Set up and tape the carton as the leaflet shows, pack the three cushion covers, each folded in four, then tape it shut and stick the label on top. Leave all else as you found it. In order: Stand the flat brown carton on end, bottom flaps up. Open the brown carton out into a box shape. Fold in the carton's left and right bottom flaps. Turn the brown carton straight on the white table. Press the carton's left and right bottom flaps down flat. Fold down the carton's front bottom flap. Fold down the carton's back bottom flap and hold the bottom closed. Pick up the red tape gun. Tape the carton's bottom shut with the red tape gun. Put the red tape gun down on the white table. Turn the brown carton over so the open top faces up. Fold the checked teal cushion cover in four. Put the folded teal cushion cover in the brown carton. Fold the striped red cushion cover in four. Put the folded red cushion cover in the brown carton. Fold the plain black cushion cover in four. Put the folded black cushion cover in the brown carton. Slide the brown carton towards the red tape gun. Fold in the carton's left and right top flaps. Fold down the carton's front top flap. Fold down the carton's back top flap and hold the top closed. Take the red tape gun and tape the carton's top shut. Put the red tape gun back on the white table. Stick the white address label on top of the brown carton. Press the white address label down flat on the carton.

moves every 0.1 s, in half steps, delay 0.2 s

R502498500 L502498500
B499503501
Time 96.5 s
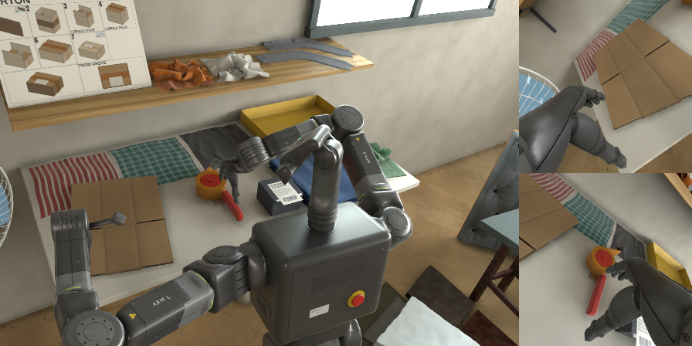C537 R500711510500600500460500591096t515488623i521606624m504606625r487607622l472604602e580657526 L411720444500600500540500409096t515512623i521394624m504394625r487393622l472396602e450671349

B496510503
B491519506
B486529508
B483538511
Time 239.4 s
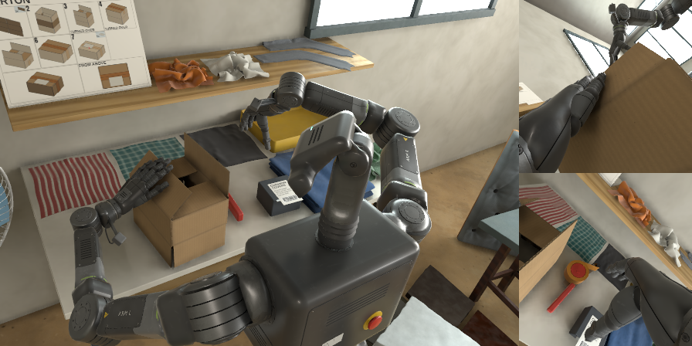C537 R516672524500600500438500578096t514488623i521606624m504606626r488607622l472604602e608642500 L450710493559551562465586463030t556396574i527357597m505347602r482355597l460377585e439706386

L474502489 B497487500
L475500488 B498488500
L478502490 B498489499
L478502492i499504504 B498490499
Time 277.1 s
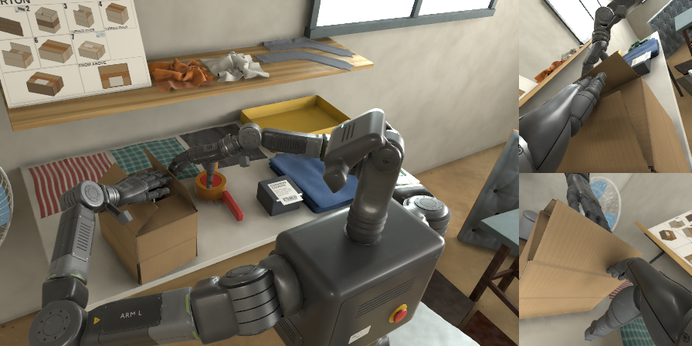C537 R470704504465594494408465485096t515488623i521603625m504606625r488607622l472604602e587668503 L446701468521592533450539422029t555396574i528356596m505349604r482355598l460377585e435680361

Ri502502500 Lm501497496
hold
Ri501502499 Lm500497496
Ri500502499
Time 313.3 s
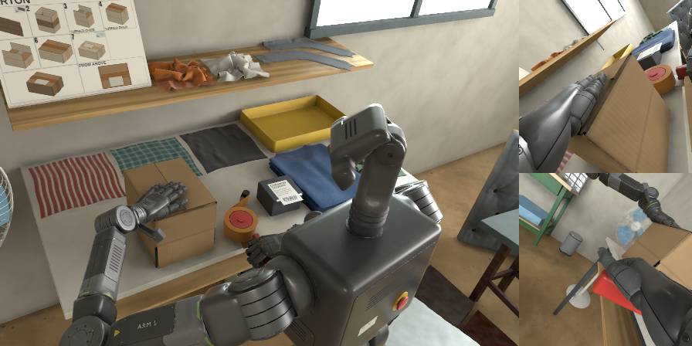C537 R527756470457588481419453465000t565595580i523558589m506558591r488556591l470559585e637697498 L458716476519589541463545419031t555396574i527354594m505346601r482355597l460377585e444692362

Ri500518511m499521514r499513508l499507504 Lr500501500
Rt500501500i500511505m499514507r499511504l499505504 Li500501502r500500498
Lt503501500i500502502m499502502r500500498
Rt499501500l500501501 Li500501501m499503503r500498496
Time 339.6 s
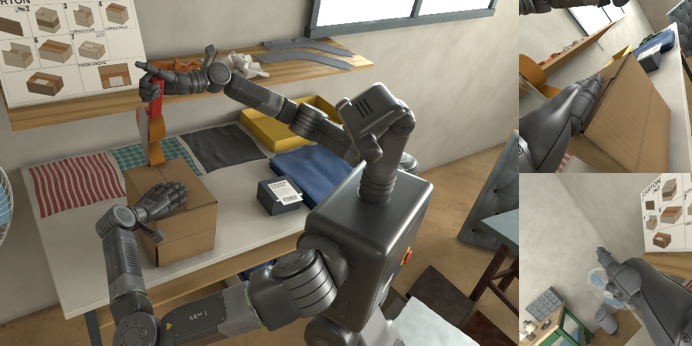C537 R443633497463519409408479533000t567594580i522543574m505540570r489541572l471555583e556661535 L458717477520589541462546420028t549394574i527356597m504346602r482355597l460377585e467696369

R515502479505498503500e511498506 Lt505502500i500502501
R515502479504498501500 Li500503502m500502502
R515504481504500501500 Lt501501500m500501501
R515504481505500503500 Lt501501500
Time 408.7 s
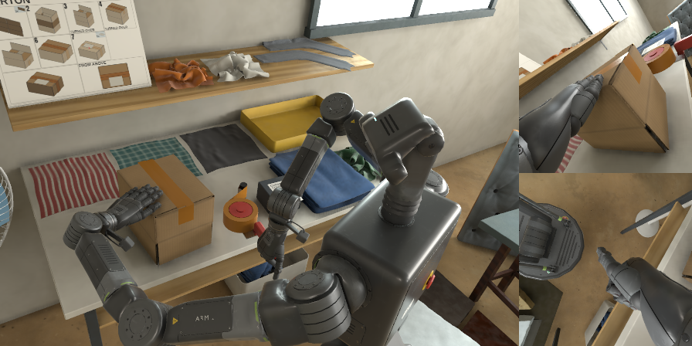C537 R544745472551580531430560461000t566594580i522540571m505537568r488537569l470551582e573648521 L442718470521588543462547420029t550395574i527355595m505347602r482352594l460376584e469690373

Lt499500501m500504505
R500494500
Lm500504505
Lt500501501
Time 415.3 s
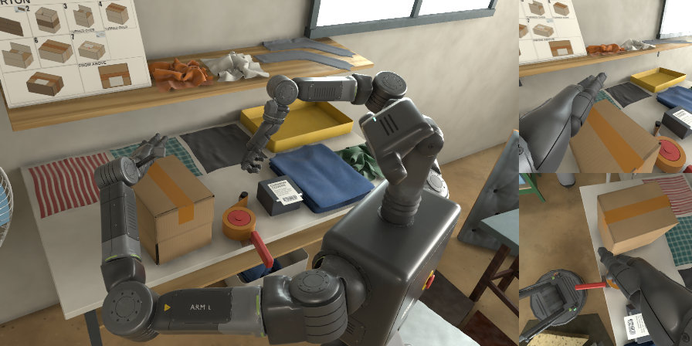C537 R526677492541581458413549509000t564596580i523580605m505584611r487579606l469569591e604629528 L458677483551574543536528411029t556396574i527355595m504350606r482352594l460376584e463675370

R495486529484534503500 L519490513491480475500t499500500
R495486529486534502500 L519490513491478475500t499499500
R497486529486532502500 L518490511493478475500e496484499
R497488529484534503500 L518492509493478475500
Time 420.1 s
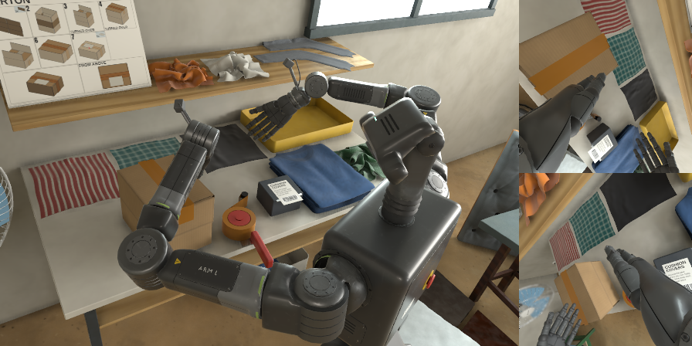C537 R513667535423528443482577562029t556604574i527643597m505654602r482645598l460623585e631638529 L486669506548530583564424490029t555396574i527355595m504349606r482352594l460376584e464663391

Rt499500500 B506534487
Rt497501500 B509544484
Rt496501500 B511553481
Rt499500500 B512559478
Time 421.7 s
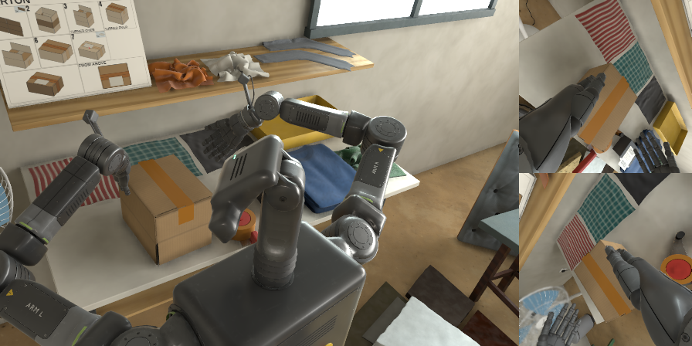C537 R476667504414528458494577564029t555604574i527643597m505654602r482645598l460623585e593638477 L445669480562529572561424479029t555396574i527355595m504349606r482352594l460376584e404663373

hold
hold
hold
hold
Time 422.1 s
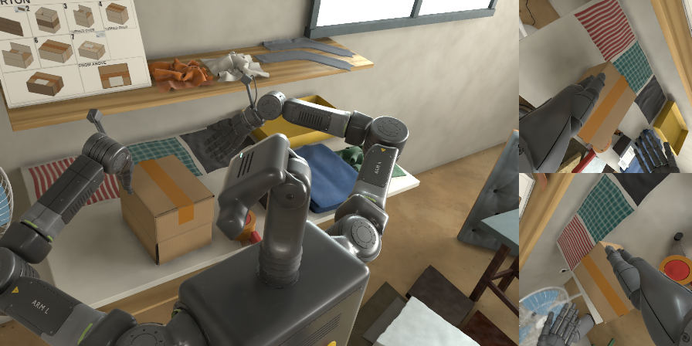C537 R478667505414528458494577564029t555604574i527643597m505654602r482645598l460623585e593638478 L446669481562530572561424479029t555396574i527355595m504349606r482352594l460376584e404663373

L502498498
hold
hold
R492510501497500496500 L492510501497500496500
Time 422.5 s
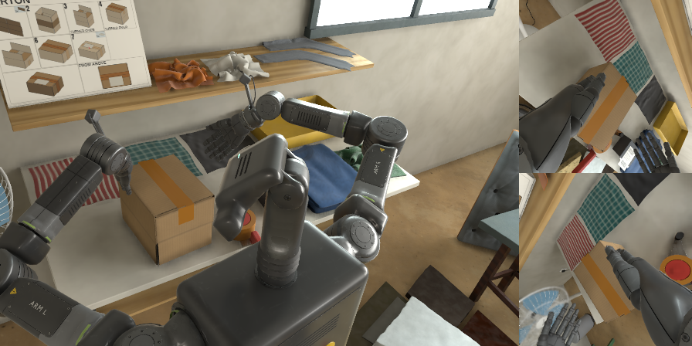C537 R477667505414528458494577564029t555604574i527643597m505654602r482645598l460623585e593638478 L446669481562530572561424479029t555396574i527355595m504349606r482352594l460376584e404663372

R485526507493500493500 L485522507493500493500
R478544512486500490500 L480538514488500488500
R475554517483502487500 L477550518483500485500
R473560517481502483500 L478556522481500483500
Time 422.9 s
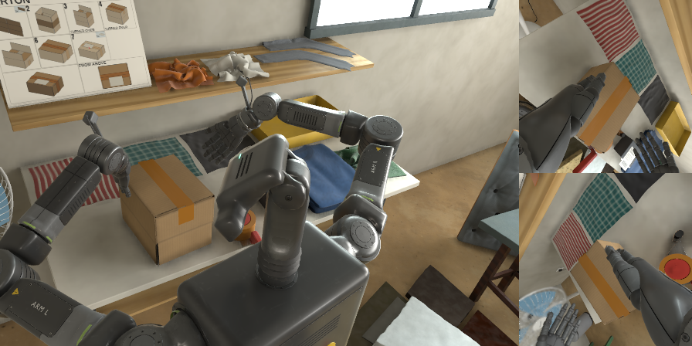C537 R476671506415529457496579561029t555604574i527643597m505654602r482645598l460623585e591638479 L444672482563530571558421482029t555396574i527355595m504349606r482352594l460376584e405664373

R472560515481500483500 L480556522481500483500
R472562513479500484500 L483558519481500483500
R474562511478500482500e429514513 L485560519479498484500
R475560509478500482500 L489560520479498484500
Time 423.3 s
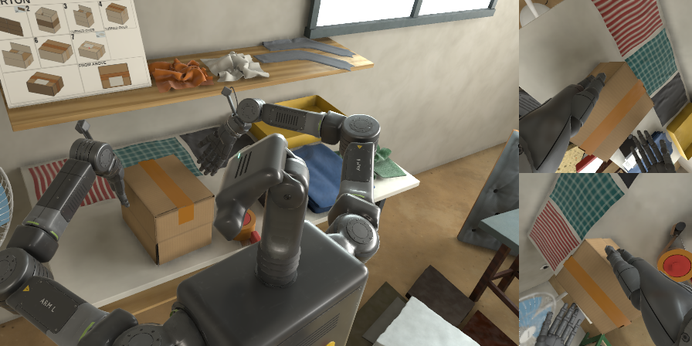C537 R469687511418532452508588546029t555604574i527643597m505654602r482645598l460623585e576642483 L439687488568532566546412495029t555396574i527355595m504349606r482352594l460376584e409669379

R477558508478502482500 L496560521476500482500
R483548505481502485500 L499548518481500485500
R488532502488500490500 L500530512486500490500
R494514499495500495500 L500514502
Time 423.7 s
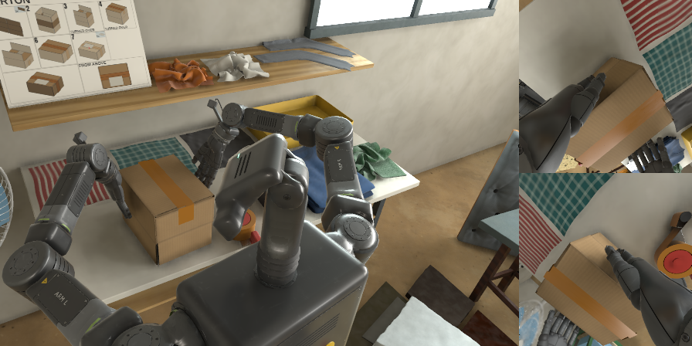C537 R465698513422534447518593533029t555604574i527643597m505654602r482645598l460623585e565645485 L438698492572534561536407509029t555396574i527355595m504349605r482352594l460376584e415671385

L502502498
R499496496500500500500
hold
hold
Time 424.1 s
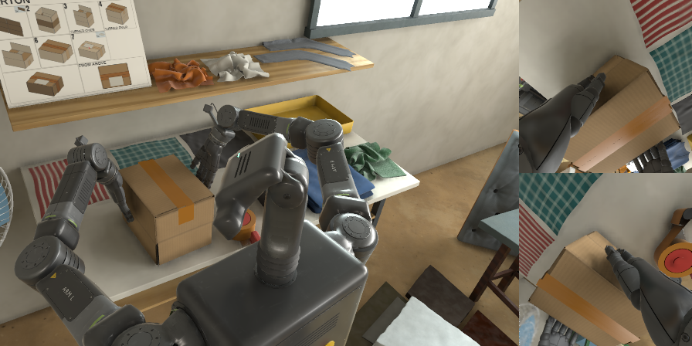C537 R464701513423534446521593529029t555604574i527643597m505654602r482645598l460623585e559648485 L438701493572534560533407513029t555396574i527355595m504349605r482352594l460376584e418672389

hold
hold
R497496492 L504496499
R492496489 L509496504
R488496488 L511498506
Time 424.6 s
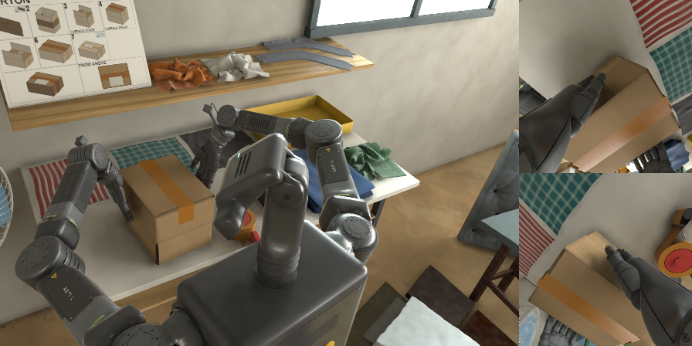C537 R463701513423534446521593529029t555604574i527643597m505654602r482645598l460623585e559648485 L438701494572534560534407513029t555396574i527355595m504349605r482352594l460376584e419671389

R488498488 L513498506
R488498488 L511498506
R490498488 L511498506m500499498
R494496491 Lm500498497
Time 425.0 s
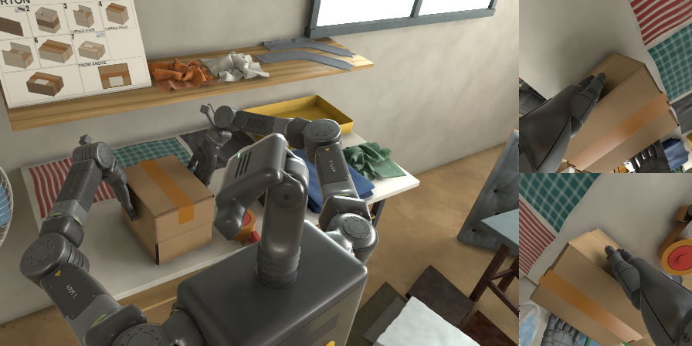C537 R461701511423534446521593529029t555604574i527643597m505654602r482645598l460623585e557648485 L441701496572534560534407513030t555396574i527355595m504349605r482352594l460376584e420671391

R497496494m500497503 Lm500498496
Rm499497503
Rm499498502 Lm500498496
Rm499500499 L502498498m500498496
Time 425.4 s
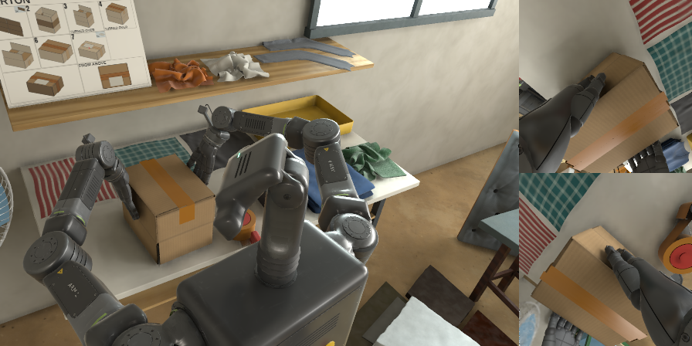C537 R460701511423535446522593529030t555604574i527644597m505654602r482645597l460623585e557647485 L442701496572535560534407513030t555396574i527355595m504348604r482352594l460376584e421671392

R497498492m500499500 L504498499m500498496
R494498491 L506498501m500498495
hold
hold
Rm500498502 Li500502502m500499496
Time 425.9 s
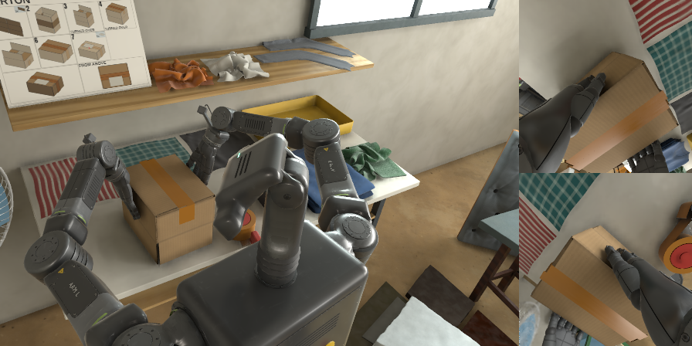C537 R460702510424535446522593529030t555604574i527644596m504654600r482645597l460623585e557647485 L442701497572535560534407513032t555396574i527355595m504344599r482352594l460376584e422671393

Lm500501499
R497494496i500499501m500496504r501499501 L502494498i501501501m500502503
R497486496 L502486498i500502502m500502505
R499474494 L501474496i500503503m500501504
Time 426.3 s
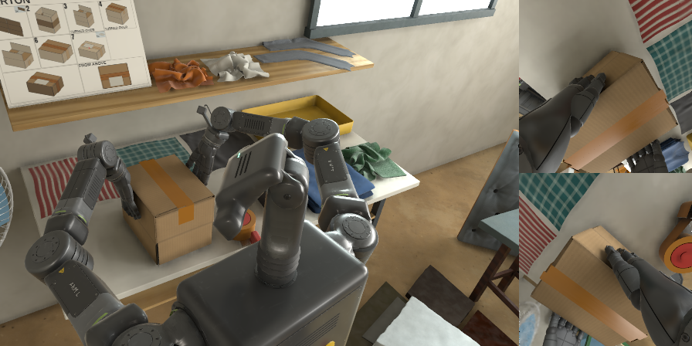C537 R459702510424535446522593529030t555604574i527644596m504654600r482645597l460623585e557647485 L442702497572535560534407513032t555396574i527355595m504345596r482352594l460376584e422671393

R500462488503500504500e510478498 L503462491504500501500i500504504r500501501e488482492
R501456482508500509500m500497504e522474500 L503456485509500504500i500504504
R502460475514500512500i501499501r500499501 L504460479516500509500m500502503r500501501
R503472471517500513500m499497505 L507472472519502513500m499502503r500502503
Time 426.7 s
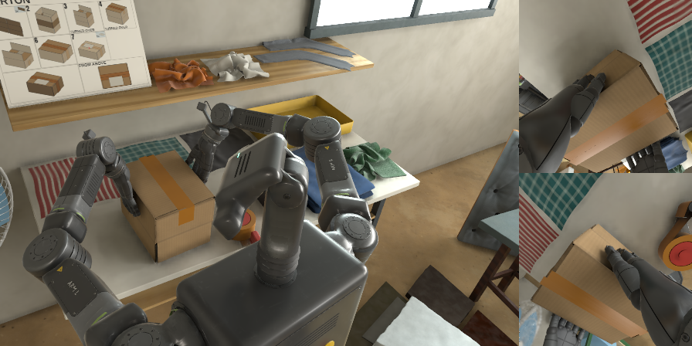C537 R459697510423535446521593530029t555604574i527644597m504653601r483645597l460623585e558645485 L442698496572535560535407513032t555396574i527355595m505344599r482352595l460376584e420669392

R503484469517500515500m499497504 L507484470521502513500m499503504
R501488469517500515500m499498503r500499502 L505488473520502511500m499504505r500502502
R501492473515500514500 L506492477516502509500i501502503r500501500
R500494480510500510500r500500501 L505494483511502506500
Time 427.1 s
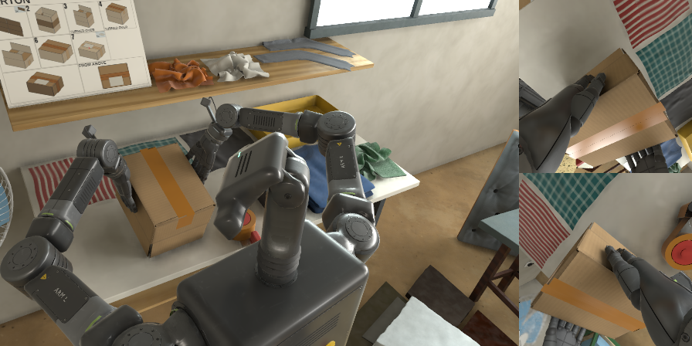C537 R460691504420534451513590542030t555604574i527643597m504654602r483644598l460623585e568640484 L443692491568534565544410501030t555396574i526357596m505345600r482354597l460376584e412670382

R499498486m500497504r499500500 L506496491509500503500i500502503m500503504r500499499
Ri500499502r500498502
R497498494498498502500i499499502m500496505r500495505 Lm500502502r500499498
Rm500494506r499500500 Lm500503503r500499498
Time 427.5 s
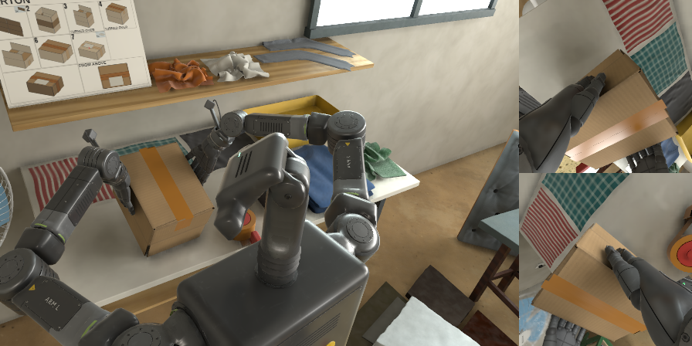C537 R460691502418534454508587548030t555604574i528644596m504655601r483645598l460623585e571640484 L443691488566533567548413495030t555396574i527357597m504346602r482355598l460376584e410671379

Ri499500500m501498502 L504496499r500500498
R497496492499500504500i500501499m501496504r500501498 Lr500500498
R498494486503500506500i500501499m501499501r500501498 L505492493506502501500m500504504r500500498
R498490480508500509500 L505488485511502506500i500502502r500499497
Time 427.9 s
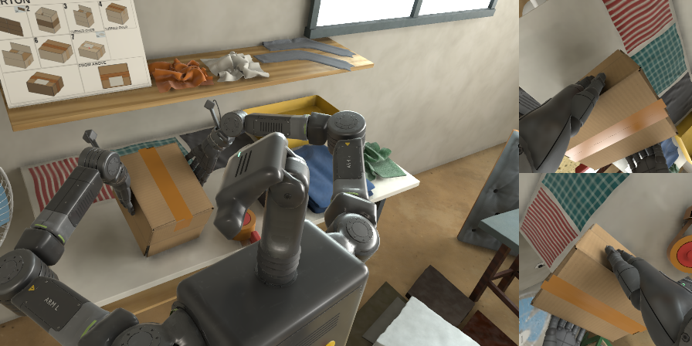C537 R460691502418534453508587548029t555604574i527643598m504653602r482644599l460623585e571640484 L443691488566533567549413495030t555396574i527357597m504346601r482355598l460376584e410671379

R499486472513498514500i500501498m501498502 L508486476518502509500r499498496
R500484465517498517500r500500498e525488493 L509484470523502512500r499497495
R501488463520500519500i500499501m501497503r500500498 L508486468523502514500i500501501r499497494
R501490463522500518500i500500499m501497503r500500497 L507490470523502514500r500496493
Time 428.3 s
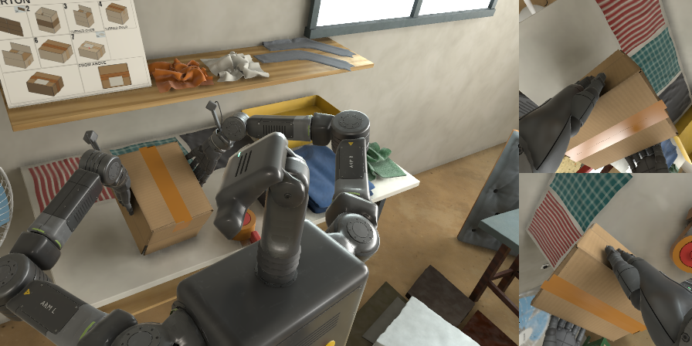C537 R461690499417532455504584554030t555604574i527644596m504654601r482645598l460623585e574639483 L443690486565532569553416490029t555396574i527357598m504347602r482355598l460376584e408671375

R500494465522500518500i500499500m501497503e517492495 L507494470523502514500r500498494
R500498465520498519500i500501498r500498499e518510499 L507498470523502514500r500500499
R499500464520498519500r500500501e523526502 L507500470523502514500r500502502
R501502463520498519500m500497503r500499502e523544504 L507500470525504514500i501501501r500502503
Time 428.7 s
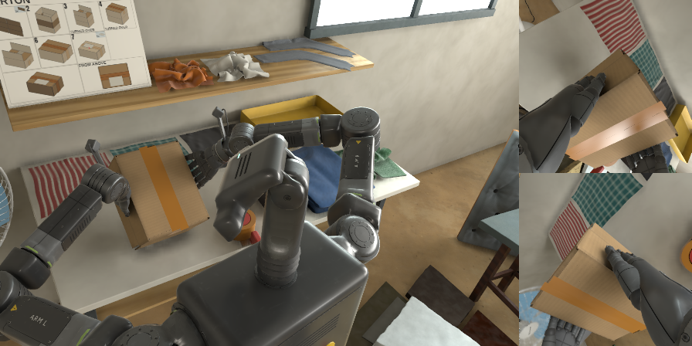C537 R461688492412529462494573568029t555604574i526643598m505653602r482644596l460623585e580636481 L444688479561529574563427476030t555396574i526357597m504346602r482353594l460376584e403675365

R499502464520498519500i501501497r500499502e523560506 L507502470525504514500
R498506466519498517500i501501497m500497504r500501500e519572505 L505504471523502514500m500504505e500518476
R498508468520498519500i501501497m500496504r500502499e514576501 L505506473523502514500r500501501
R498512468522498518500i501501497m500497504r500501500e514578499 L505512473523504514500
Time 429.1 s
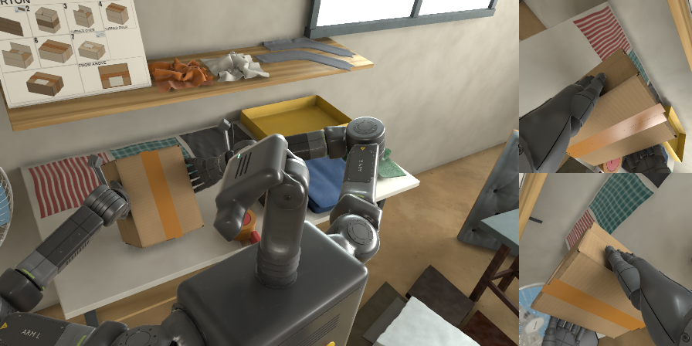C537 R461689486409524465486561578029t555604574i526643598m505653601r482644598l460623585e585647482 L444689473558523578571439465030t555396574i527357597m504346601r482355597l460376584e401679357

R498514468522498518500i501502495e509578496 L505514473525504514500r500501502e509552460
R496518468520498519500i501503494e509588492 L505518473523504514500e517566458
R495518470520498519500i501503494e508594486 L504518475523504516500
R497522472522498518500i502503493r500497503e507596481 L504522477525504516500r501501501e525560457
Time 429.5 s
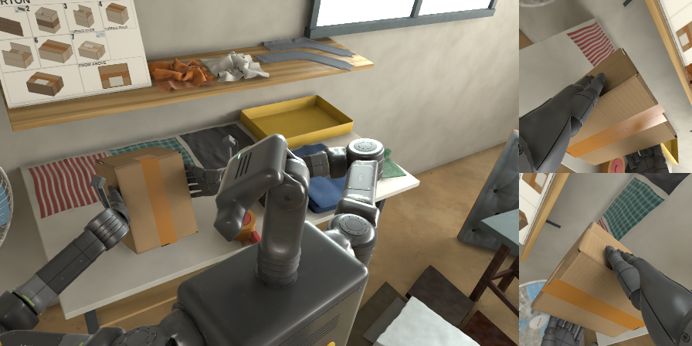C537 R461691481407519468481548586030t555604574i526644597m505654601r482646597l460623585e587659482 L444691468556518580576452457030t555396574i527357597m504346602r482355597l460376584e402685351

R495526472522498518500i502503493e506594475 L502526477525502514500r501500500e533566455
R495528472522498518500i500499500r501498501e504594469 L502528477523502514500i500500501m500504504e537564455
R493530473522498518500i499498503r501500499e503596461 L502530477523504516500r500501501e541564456
R493532475520498519500i499498504r501500500e502594455 L500532480523504516500r500501501e549564457
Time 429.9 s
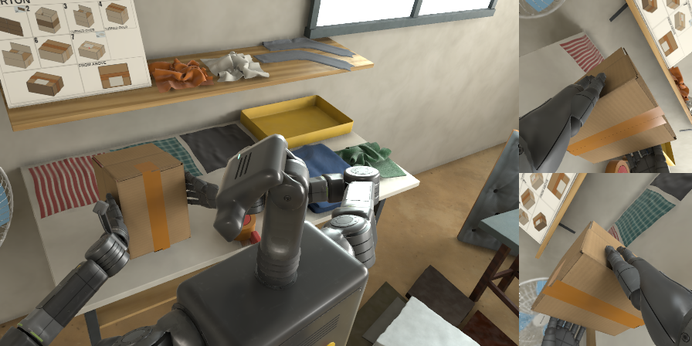C537 R461696476405513471476531592032t555604574i528647591m504655601r482645597l460623585e588678478 L443696463555512583581468451030t555396574i527357597m504346602r482355597l460376584e407698341

R491532475520498519500i499498504m501495505r500499501e501594447 L498532480523502514500i500501500
R492530477522498518500i499498503e499592439 L499528482523502514500
R492532477522498518500m501494506e497592429 L499530482523504516500m501504505
R490532477522498518500r501498502e493596416 L499530484523504516500
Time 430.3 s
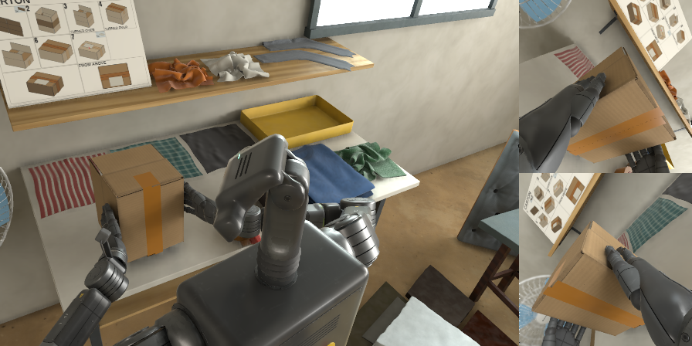C537 R459703472404505473473511596031t555604574i527645595m504654601r482645597l460623585e589702466 L442703459554505584584488447030t555396574i527357598m504347602r482355597l460376584e418714330

R490538479519496517500i500499502m501494506e487602397 L499538486521504515500
R491548481517496513500e479602376 L500548488518504511500i500499498m501504504
R496550487509498506500m501494507r500498502e477580386 L503548493511504506500i500499498m501503503
R499542492i501500500m501494507 L506538499i500499498m501504504
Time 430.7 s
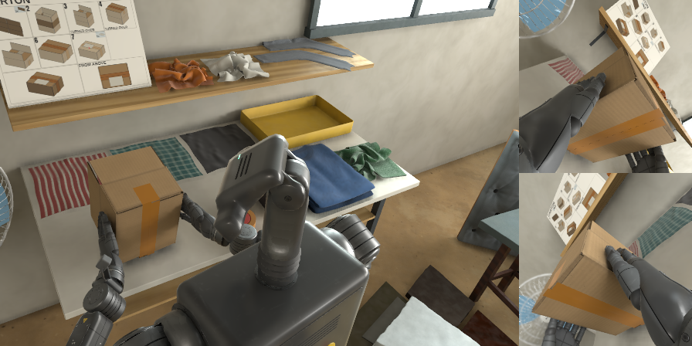C537 R458709469404498473473495596030t555604574i527644596m504654601r482645597l460623585e588716452 L440709455554499584584505446030t555396574i527357598m504346602r483355598l460376584e429722325

R497526496i500499500m499494507 L507520503i500499498
Rr499499502 L507510503i499500498m499504504
Rm497494506 Li499499497m498504504
Rr499498503 Li499498496
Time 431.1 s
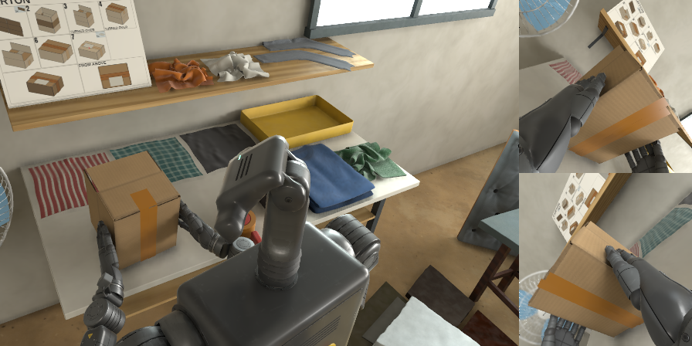C537 R458717468404497473474490596029t555604574i527643597m507653602r483644597l460623585e584728435 L440717454554496584584510447030t555396574i528357597m506347602r483355598l460376584e440729324

R499502496m497495506r499500501 L504500499i499498495m497504505
R511500504496496499500m497495506 L492498489498502498500i499497494
R521494513493494495500m497495505r499500500 L480494479493500495500i500499497r500500499
R517482517486492488500m499496504r500501498e539434591 L476484480484498489500i500501502
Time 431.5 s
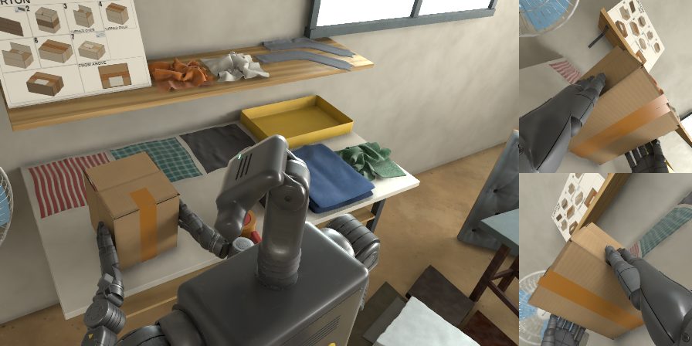C537 R458717468404497473473490596029t555604574i527643597m504653603r482645598l460623585e585728435 L440717454554496584584510446031t555396574i527355595m504346602r483355598l460376584e440728323

R511476518476492482500m500503497e534406618 L479476487476496480500m501498498r500499499
R506474519471496477500m501505495r500501498e521398614 L483472497471498477500i500502504m501497496e406428499
R501474518471498475500m502505495r500502497e507404596 L486472502471500477500e411426512
R499472514471500475500m501502497e496414578 L489470506470500479500
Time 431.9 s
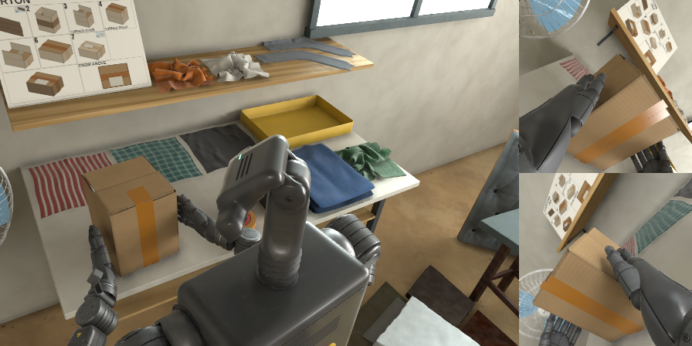C537 R461713471405501469469506595027t555604574i527643597m503650606r482643600l460623585e592711456 L435713450552501585585494448029t555396574i526355595m504349605r482355597l460376584e423717320

R496470513471500475500e491422563 L489470508470500479500m500499499
R494470513471500477500r500503497e485432552 L491470508471502477500
R492474514471500477500e481440542 L490474510471502477500i500500499
R492476514471498477500r500503496e479442538 L490476510469500477500
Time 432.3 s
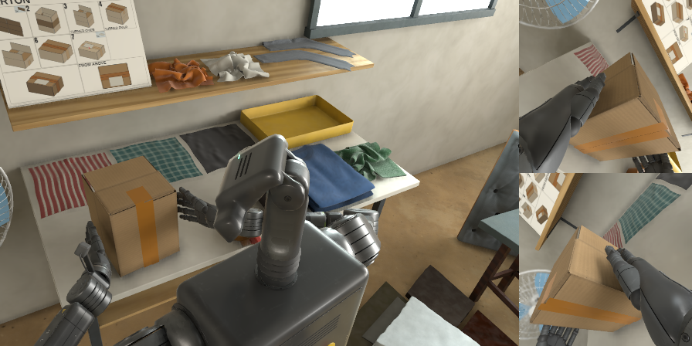C537 R461709474406510468472528592029t555604574i527643597m504653603r483642601l460623585e591698468 L433709452553510584583472452030t555396574i527356597m504347602r483355597l460376584e411704324

R490476514471498477500r500502497 L488476512470500479500i501500500
R489478516471500475500r500500499 L488480512471502477500i500500501
R487478517471500475500r500499501 L486478515471502477500
R486482515471500477500 L487480517472500479500i500501500
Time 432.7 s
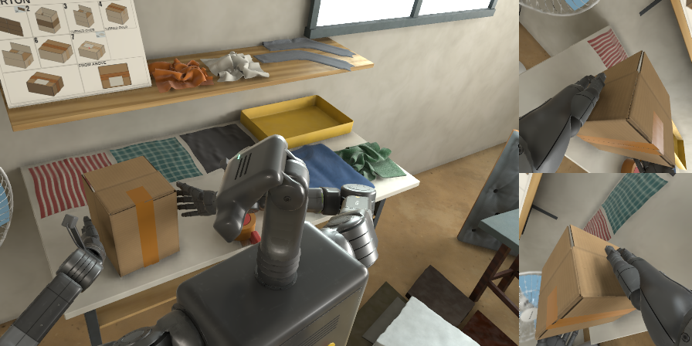C537 R459704477408518464478551583029t555604574i527643597m504653602r483646597l460623585e587686476 L431704454555519581576448461030t555396574i527356596m504347602r483355597l460376584e402691331

R485482517471500477500 L487482519472500479500e487458543
R485486517471498477500 L487486519469502477500
R485488517471498477500 L485488519471502477500i500501500
R485494517471500477500 L487494519471500477500i500501500
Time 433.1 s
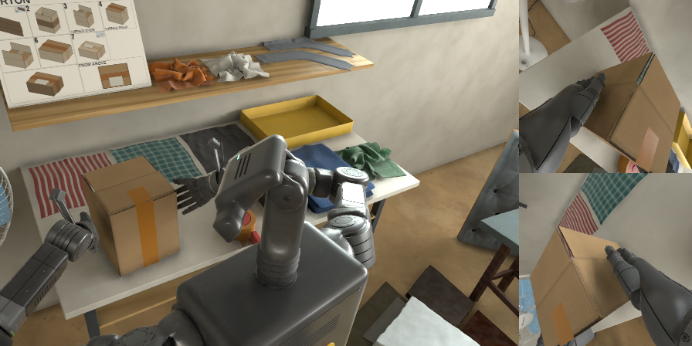C537 R456700481413527459491573568029t555604574i527643597m504653602r483645598l460623585e577676481 L427701458560526576564427475029t555396574i527359600m504347602r483355597l460376584e398680341

R483494517471500477500 L487494521471500477500i500497496
R480496516471500477500 L488496523471500477500
R480498516473500476500e442482506 L488498523472500479500
R480500516473500476500e440484503 L488500523472500479500
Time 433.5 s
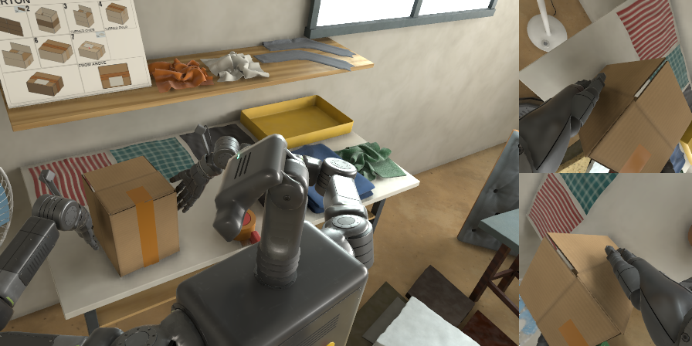C537 R453700485418532452504586550029t555604574i527643597m504653602r483645598l460623585e567673483 L424700463565531569550413492028t555396574i526361602m504347602r483355597l460376584e399676352

R480500516474500478500e439486501 L487500521472500479500
R484502513476500482500 L491502518476500482500
R489502508483500487500 L494502513483500487500
R494500503
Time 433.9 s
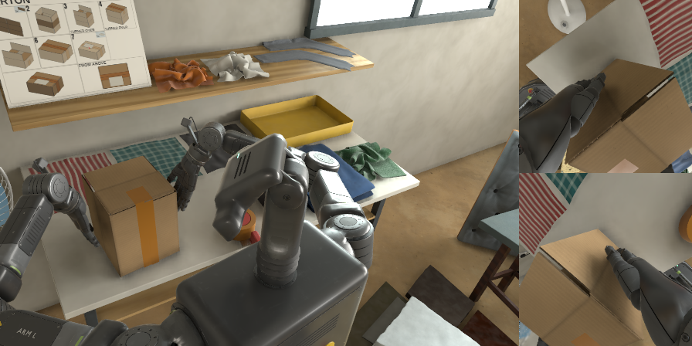C537 R448700489424534445519593532029t555604574i527643597m504653602r483645598l460623585e555670484 L422700467571534562535407511028t555396574i526360601m504347602r483355597l460376584e402673363

hold
hold
hold
hold
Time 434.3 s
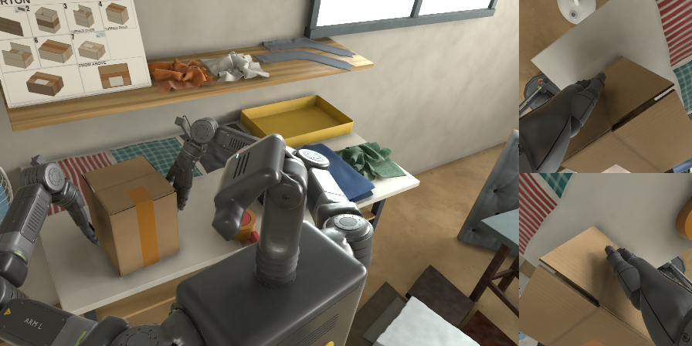C537 R447701489425534443523594527029t555604574i527643597m504653602r483645598l460623585e552670484 L421701469572534560531406516028t555396574i526360601m504347602r483355597l460376584e403673366

hold
R502498500
L502498500
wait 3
R495496497498502498500 L503498506500502498500
